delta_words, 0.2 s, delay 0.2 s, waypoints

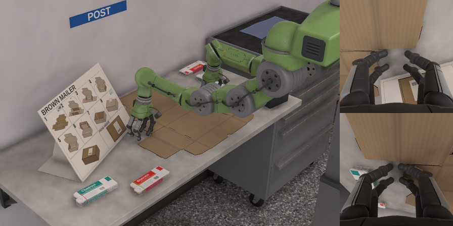R 189 1142 2104, -2 96 28, -68 19 -71, 9, tips 18 -14 147, 18 11 146, -18 14 147, -18 -14 147. L -119 1143 1755, -12 99 0, -65 -8 -76, 35, tips 18 25 147, 18 -27 147, -18 -25 147, -18 25 147. Base. Camera 1161, 0 51 86, 100 0 0

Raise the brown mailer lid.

R right 56 down 4 near 57 tipnear 4 cw 2 tipright 1 open 7t500499500i500508503m500500500r500500500 L right 40 down 5 near 45 tipaway 0 close 1i500501501m500500500r500500500 B500499500
